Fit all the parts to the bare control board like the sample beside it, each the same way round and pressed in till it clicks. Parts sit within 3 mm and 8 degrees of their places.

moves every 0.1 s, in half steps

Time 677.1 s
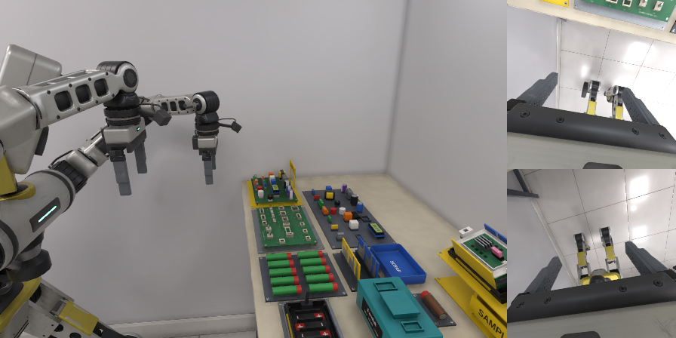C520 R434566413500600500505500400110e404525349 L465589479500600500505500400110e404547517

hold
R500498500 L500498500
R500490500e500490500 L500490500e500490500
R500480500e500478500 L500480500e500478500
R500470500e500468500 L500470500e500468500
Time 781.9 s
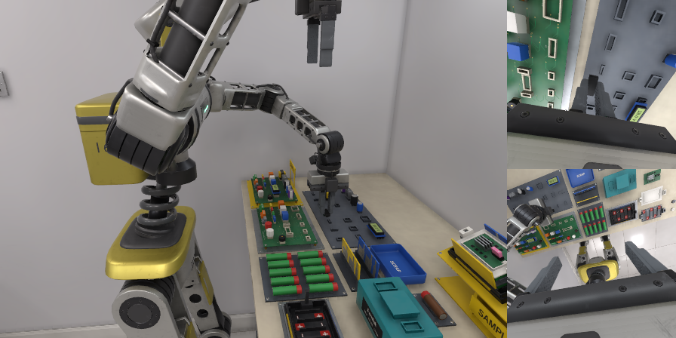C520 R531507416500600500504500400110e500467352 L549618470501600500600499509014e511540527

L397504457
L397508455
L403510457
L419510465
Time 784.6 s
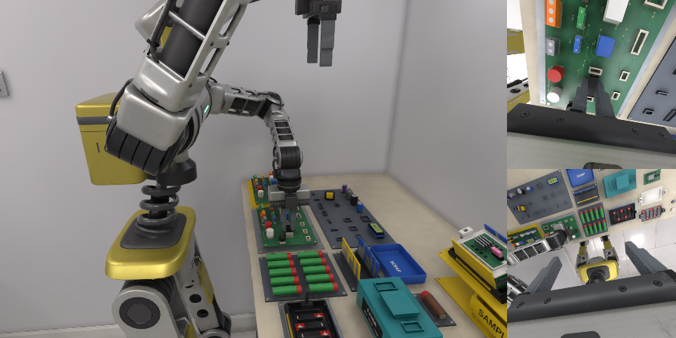C520 R531507416500600500504500400110e500467352 L521624459500600500600500508014e510546526

L500500500
hold
L500500500
L500490500
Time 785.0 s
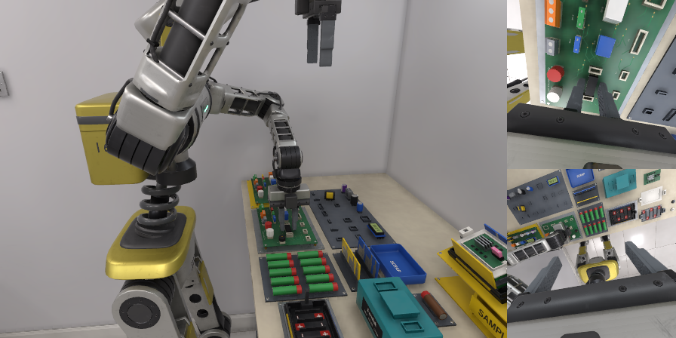C520 R531507416500600500504500400110e500467352 L522624459500600500600500508024e510546526

L504478500
L529480501
L558486499500500500510
L588490498
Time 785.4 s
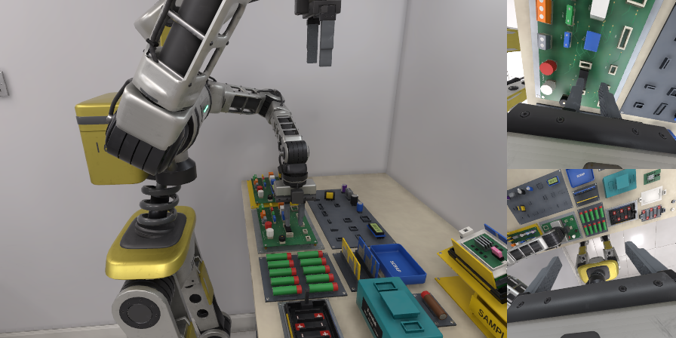C520 R531507416500600500504500400110e500467352 L528620459500600500600500508034e511544526

L606492496
L616494499
L616496499
L616500499
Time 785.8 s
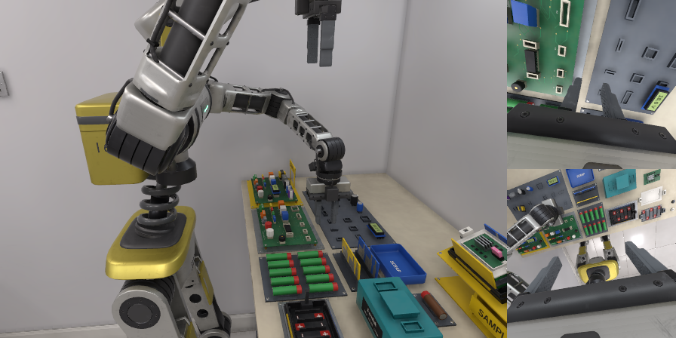C520 R531507416500600500504500400110e500467352 L551619458499600500600501508034e517543518

L617504497
L616508499
L612510499
L591512500
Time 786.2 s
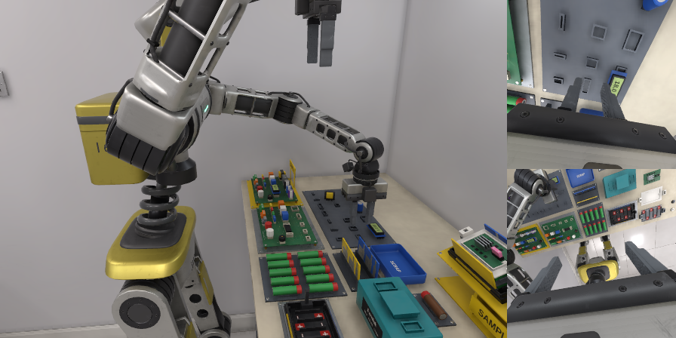C520 R531507416500600500504500400110e500467352 L576620458499600500600501508034e524545504

L565510498
L534506499
hold
hold
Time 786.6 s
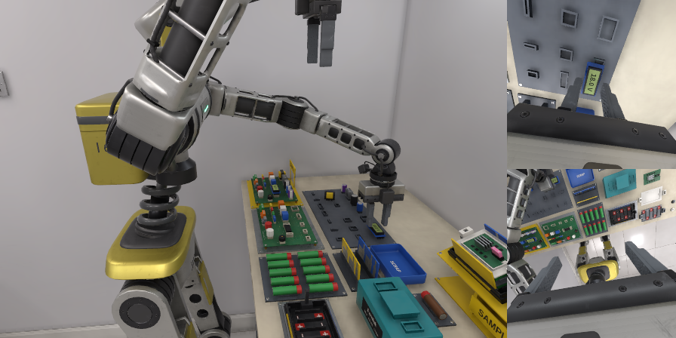C520 R531507416500600500504500400110e500467352 L585621457499600500600501508034e527546495

hold
L502510501
L503520504
L501520503
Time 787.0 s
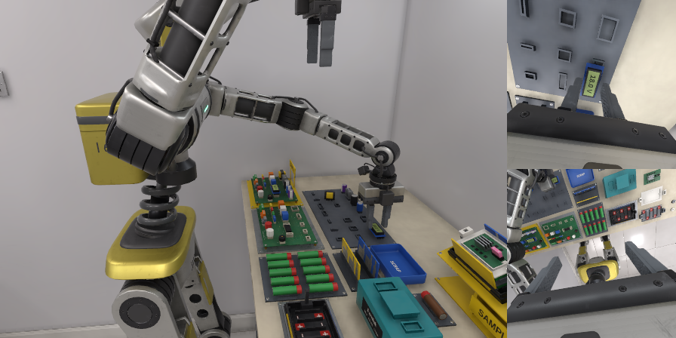C520 R531507416500600500504500400110e500467352 L585623458500600500600500508034e527547494

L500512500
L501506498
L500504500500500500466
hold
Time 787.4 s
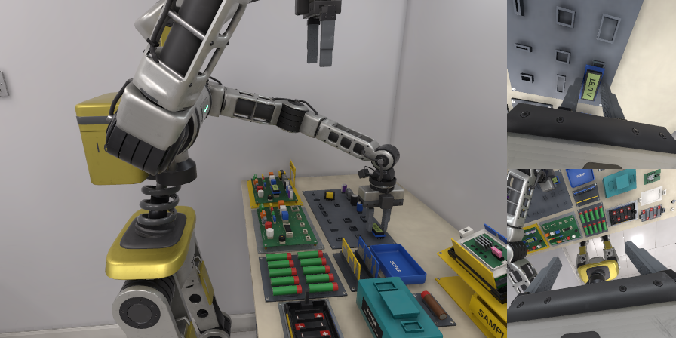C520 R531507416500600500504500400110e500467352 L585625458500600500600500508028e526548494

hold
hold
L500496500
L500474500
L496454500
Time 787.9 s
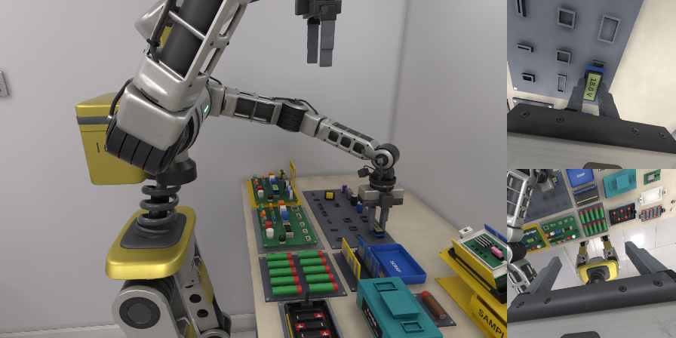C520 R531508416500600500504500400110e500467352 L585623458500600500600500508023e527547494

L471456499
L442472501500500500500e486474562
L411484504e477476575
L392490503
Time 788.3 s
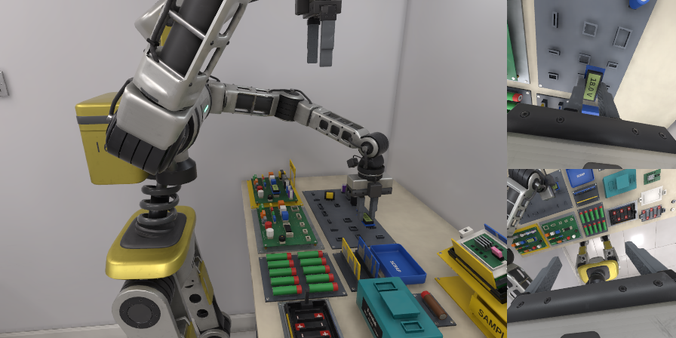C520 R531507416500600500504500400110e500467352 L577616458501600500600499508023e524541507

L384494501
L384496501
L384500501
L381504502
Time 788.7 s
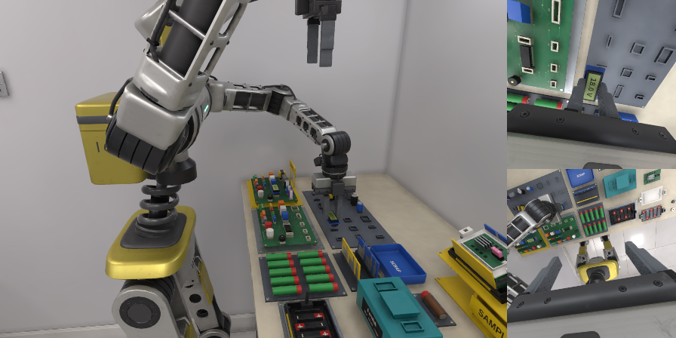C520 R531507416500600500504500400110e500467352 L552615458501600500600499508023e517540520

L381508502
L388512501
L408512502
L435508502
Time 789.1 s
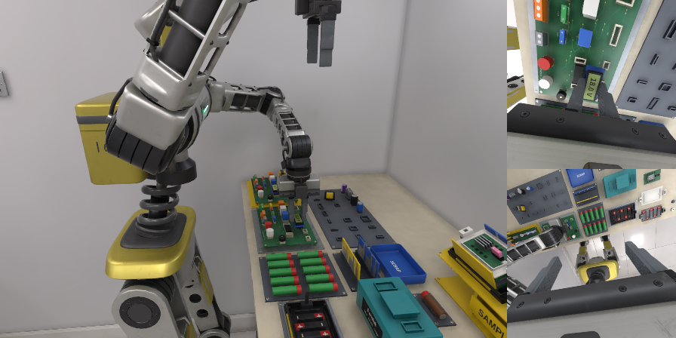C520 R531507416500600500504500400110e500467352 L526617459500600500600500508023e511542527

L464504500e496500505
hold
hold
hold
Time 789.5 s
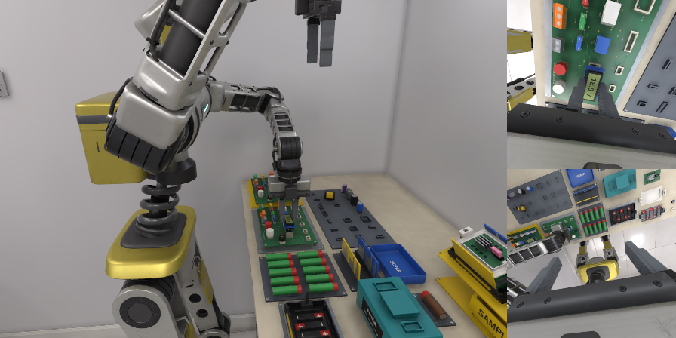C520 R531507416500600500504500400110e500467352 L522617459500600500600500508023e510542528

L500508500
L498516499
L498520499
L500520500
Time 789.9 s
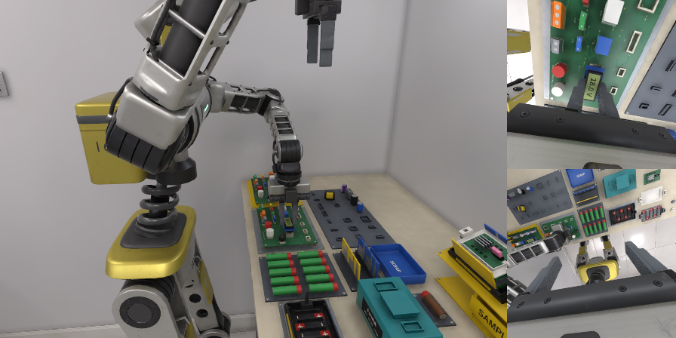C520 R531507416500600500504500400110e500467352 L521620459500600500600500508023e510544527

L500524500
L499530502
L499530502
L499528502
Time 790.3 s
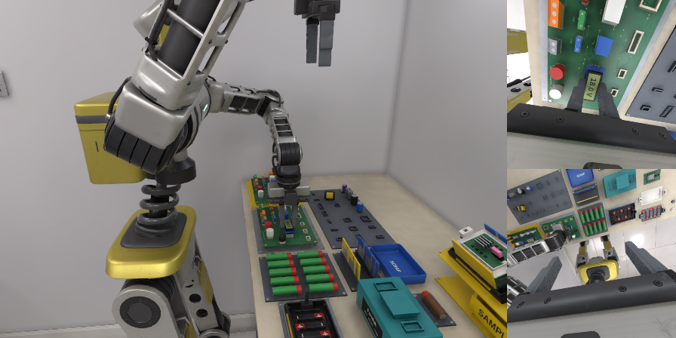C520 R530507416500600500504500400110e500467352 L522621459501600500600499508023e510545527

hold
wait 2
L499512502
L500500500
L500496500
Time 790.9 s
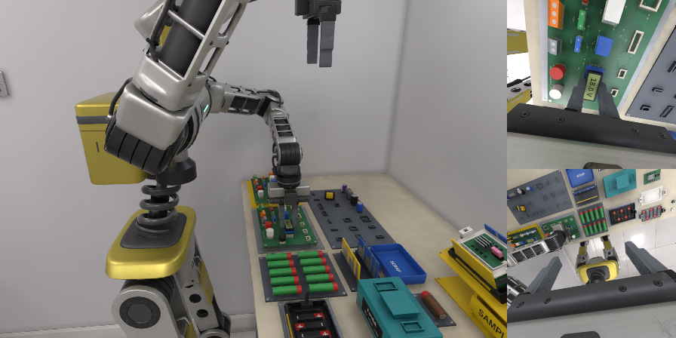C520 R531508416500600500504500400110e500467352 L522621459500600500600500508023e510545527

hold
hold
hold
L500498500500500500510
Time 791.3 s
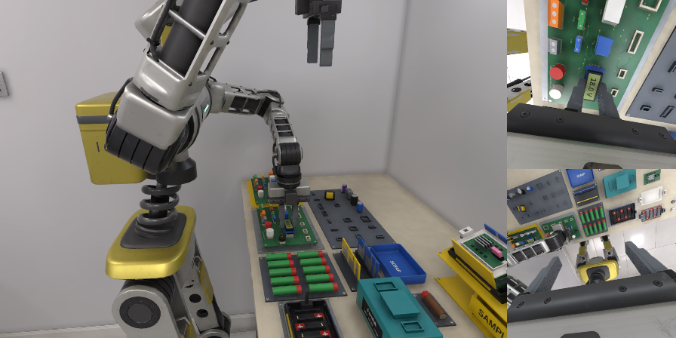C520 R531507416500600500504500400110e500467352 L522621459500600500600500508023e510545527

L500500500
hold
L502496505500498500500
L518470527500484500500
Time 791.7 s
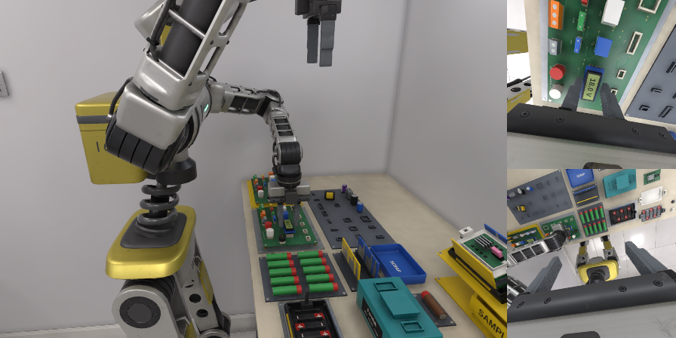C520 R531507416500600500504500400110e500467352 L522620460500600500599500510033e510544527

L539446552500468500505
L558456577500450500500
L570478594500440500500
L577490602500436500500e458482535
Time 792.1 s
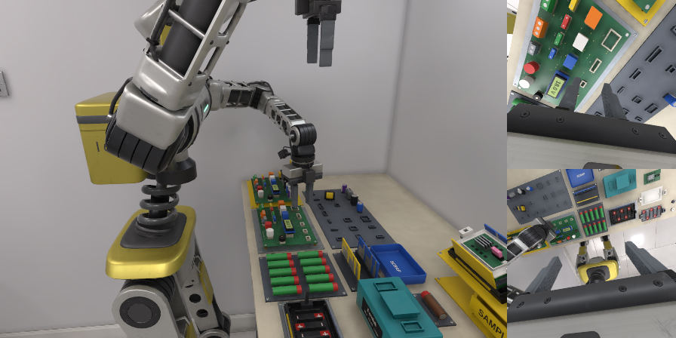C520 R531507416500600500504500400110e500467352 L535612477500600500589500546038e502538537

L578496605500434500500e467484526
L576500604500434500500e480492515
L577504602500434500500e490498506
L577508602500436500500
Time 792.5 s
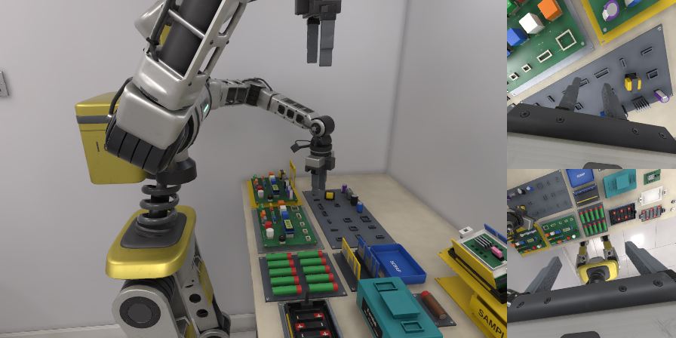C520 R531507416500600500504500400110e500467352 L550612497500600500561500579038e496536540

L574512600501438498500
L560522582503448499500
L543528558503462499500
L524520529501480498500
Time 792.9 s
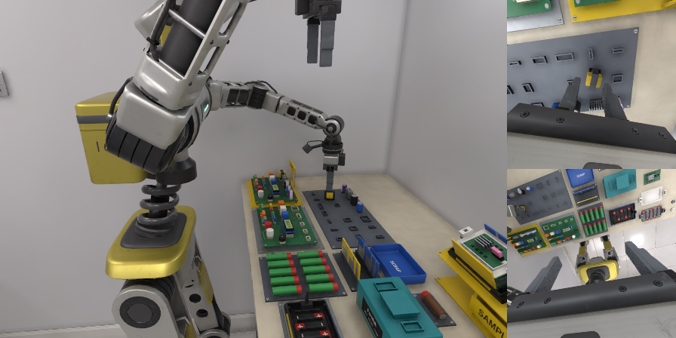C520 R531507416500600500504500400110e500467352 L563616514500600500526500597038e499538539

hold
hold
hold
L500520500
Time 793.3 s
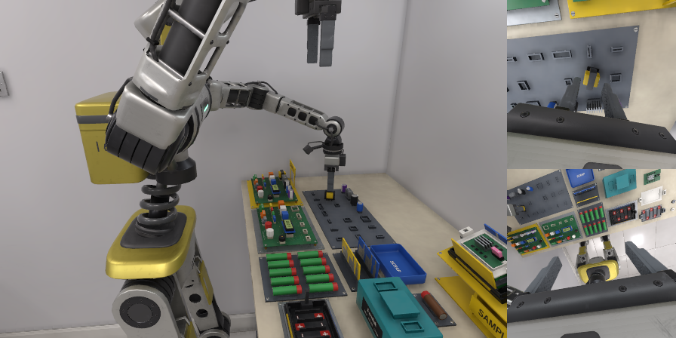C520 R531507416500600500504500400110e500467352 L564617515500600500524500597038e499539538

L498536499499500502500
L498538499
L500528500
L500516500
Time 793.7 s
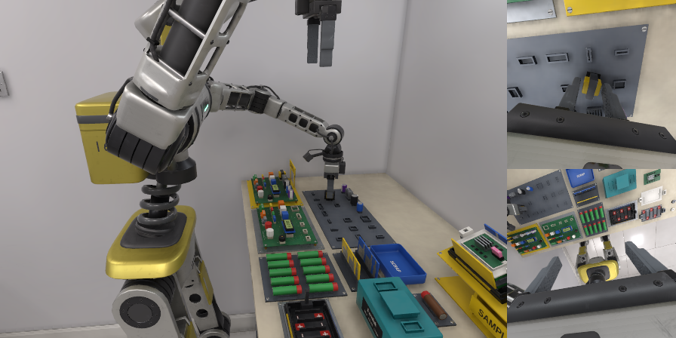C520 R531507416500600500504500400110e500467352 L564625515500600500524500597038e500542537

L500506500503500499462
L500502500
L501500498500500500500
hold
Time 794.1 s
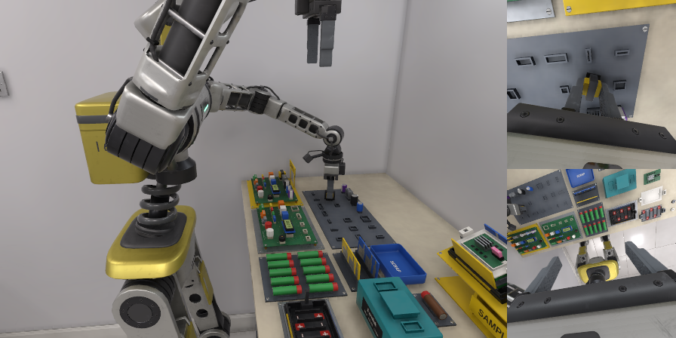C520 R531507416500600500504500400110e500467352 L564625515500600501524500597027e501542537

L500496500
L498476499
L495454497500504500500
L475458483500526500500
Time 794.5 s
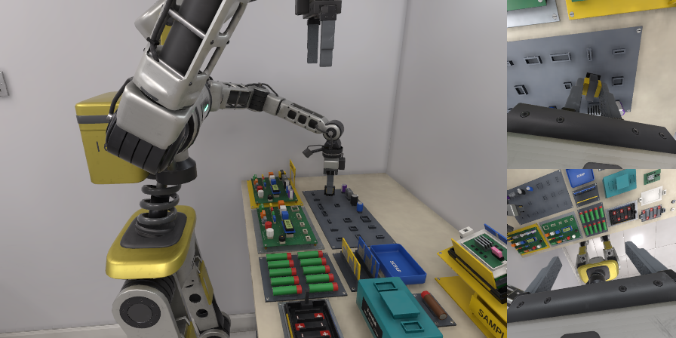C520 R531507416500600500504500400110e500467352 L563619515500600500527499596027e499540538

L449474467500554500500
L424488450500582500500e465480525
L407492439499600502500
L399498433499608502500
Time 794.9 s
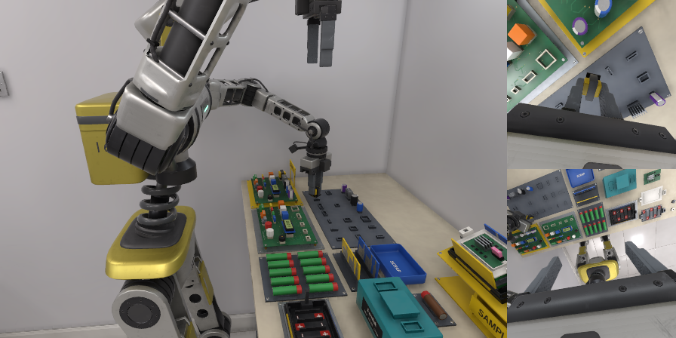C520 R531507416500600500504500400110e500467352 L546616503500600501579499562027e492536543

L403506435499604502500
L419510447499586502500
L443510461499562502500
L470506479499534502500
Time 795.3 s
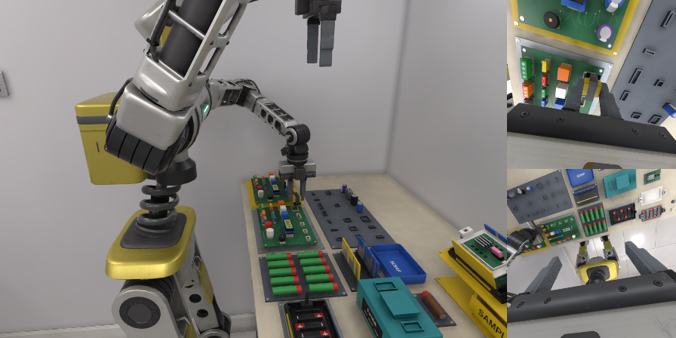C520 R531507416500600500504500400110e500467352 L530618493500600500600500510027e488537545

hold
L498500499
hold
L500500500
L500506500
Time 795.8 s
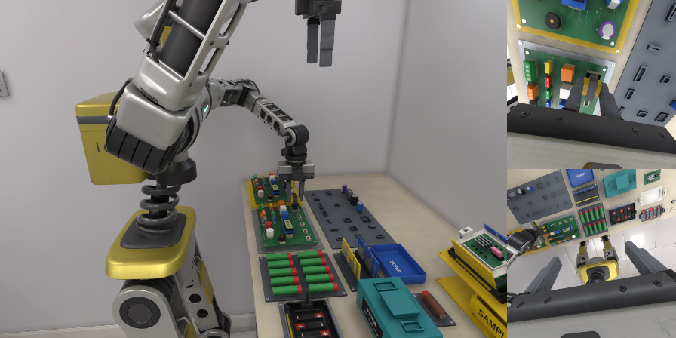C520 R531507416500600500504500400110e500467352 L530618493500600500600500508027e488537545

L501514498501498498500
L501520498
L500520500
L500522500
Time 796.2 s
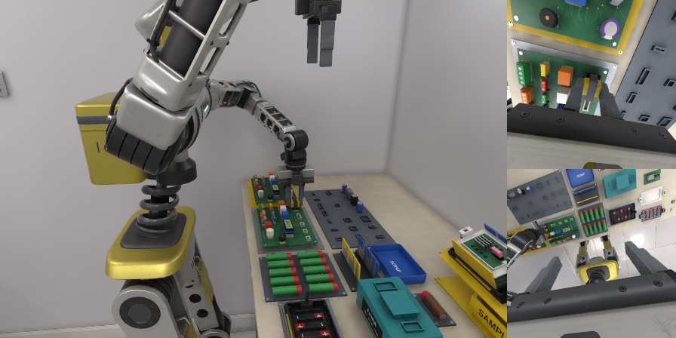C520 R531507416500600500504500400110e500467352 L530622493501600500600499509027e488539545

L499522502
L499526502
L499526502
L499528502
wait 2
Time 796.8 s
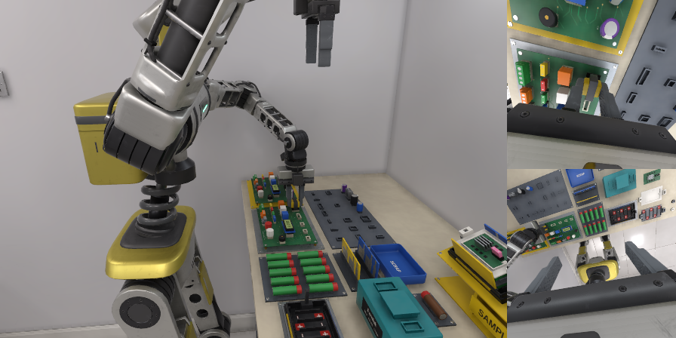C520 R530507416500600500504500400110e500467352 L530622493500600500600500509027e489539545

L497512501
L497498501
L498496499
L498494499
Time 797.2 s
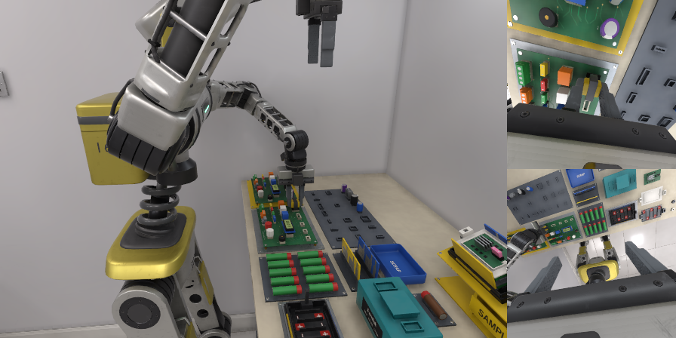C520 R531508416500600500504500400110e500467352 L530622493500600500600500509027e488539545

hold
hold
L498498499500500500510
hold
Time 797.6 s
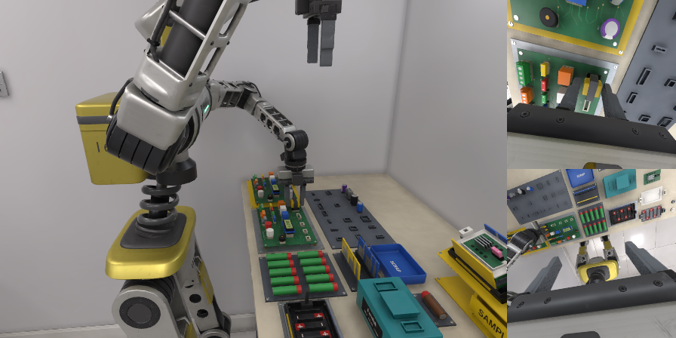C520 R531507416500600500504500400110e500467352 L530622493500600500600500509037e488539545

L500500500
L502496501
L502468501
L505440503e492472507
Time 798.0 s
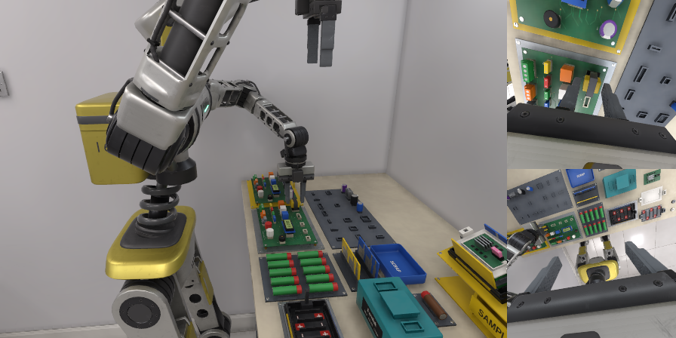C520 R531507416500600500504500400110e500467352 L530617493500600500600500509037e488538545

L527448513
L558474528500500500489
L589488541
L607490550
